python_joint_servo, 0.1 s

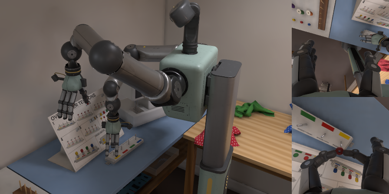R joints 87 -1 -110 98 -71 -6 77, 397 65 87, 0 0 -100, -36 93 0, 14, tips 0 -18 129, 23 82 143, 0 13 130, -23 90 139. L joints 161 54 -139 121 -85 38 -128, 410 341 427, 0 0 -100, 0 -100 0, 126, tips 0 76 145, 23 -74 147, 0 -74 147, -23 -74 147. Torso joints 808. Base. Camera -312 1330 1047, 35 -83 -43, -92 -40 2
right.servo_j([1.513, -0.011, -1.912, 1.706, -1.238, -0.108, 1.339])
right.gripper.move(0.014)
right.move_thumb(0.000, -0.018, 0.129)
right.move_index(0.023, 0.082, 0.143)
right.move_middle(0.000, 0.013, 0.130)
right.move_ring(-0.023, 0.090, 0.139)
left.servo_j([2.816, 0.937, -2.432, 2.119, -1.476, 0.656, -2.233])
left.gripper.move(0.126)
left.move_thumb(0.000, 0.076, 0.145)
left.move_index(0.023, -0.074, 0.147)
left.move_middle(0.000, -0.074, 0.147)
left.move_ring(-0.023, -0.074, 0.147)
torso.move(0.808)
base.move(0.000, 0.000, 0.000)

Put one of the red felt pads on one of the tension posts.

right.servo_j([1.492, -0.029, -1.925, 1.672, -1.222, -0.123, 1.324])
right.gripper.move(0.000)
right.move_thumb(0.000, -0.015, 0.127)
right.move_middle(0.000, 0.009, 0.128)
right.move_ring(-0.023, 0.092, 0.139)
left.servo_j([2.815, 0.937, -2.432, 2.119, -1.475, 0.656, -2.232])
